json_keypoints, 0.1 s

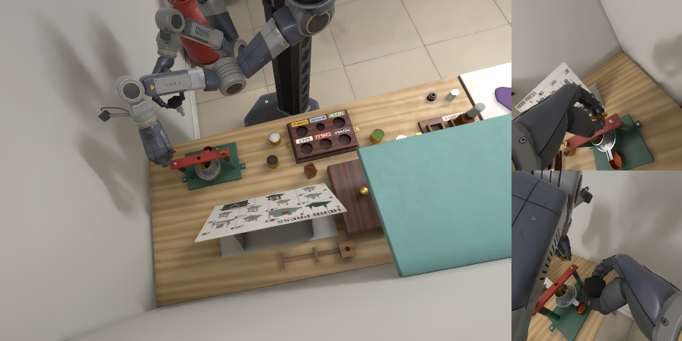R 452 -81 271, 34 62 -70, 88 -48 0, 42, tips 15 18 125, 24 74 125, 6 75 126, -10 43 56, -22 42 51. L 619 9 241, 0 0 -100, -67 -74 0, 8, tips 15 -33 125, 24 -56 125, 6 -56 125, -10 -43 56, -22 -42 51. Base. Camera 638 527 999, -17 -30 -94, -57 81 -16
{"right": {"points": [410.9, -155.3, 355.4, 424.6, -65.7, 271.0, 478.8, -95.5, 270.8], "thumb": [14.9, 17.6, 124.6], "index": [23.8, 73.7, 125.4], "middle": [6.3, 75.3, 125.5], "ring": [-9.8, 42.9, 56.2], "little": [-21.9, 41.6, 50.7]}, "left": {"points": [618.6, 8.8, 360.5, 609.4, -1.2, 240.5, 628.2, 19.8, 240.6], "thumb": [15.2, -32.9, 124.5], "index": [23.7, -55.8, 125.3], "middle": [5.8, -56.3, 124.9], "ring": [-10.0, -43.3, 55.7], "little": [-21.9, -41.8, 50.9]}, "base": [0.0, 0.0, 0.000]}

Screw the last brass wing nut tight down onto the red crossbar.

{"right": {"points": [411.4, -155.0, 355.5, 431.7, -69.1, 270.9, 472.8, -91.6, 270.8], "thumb": [16.6, 39.5, 119.7], "index": [22.7, 63.1, 123.1], "middle": [6.2, 64.4, 122.5], "ring": [-9.9, 43.1, 56.1], "little": [-21.4, 41.6, 50.9]}, "left": {"points": [617.2, 10.2, 337.7, 610.8, 3.0, 217.6, 624.1, 17.9, 217.7], "thumb": [16.6, -51.7, 117.8], "index": [21.6, -46.1, 121.5], "middle": [5.4, -47.4, 120.3], "ring": [-10.1, -43.6, 55.6], "little": [-21.3, -41.0, 51.6]}, "base": [-0.1, -0.1, 0.000]}
